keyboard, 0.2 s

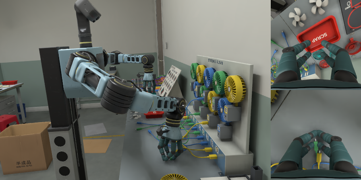R 108 468 782, -18 97 -17, -68 1 73, 0, tips 19 -1 131, 19 7 132, -19 10 130, -19 -11 130. L 77 325 1382, 0 100 0, 49 0 87, 26, tips 18 21 131, 19 -21 131, -19 -21 131, -19 21 131. Base. Camera 1288, -1 22 98, 100 7 0

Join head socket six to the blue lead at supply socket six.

R> a18 r1 w4 e5 thumb 0 -12 10 index 0 15 17 middle 0 15 14 ring 0 -15 14
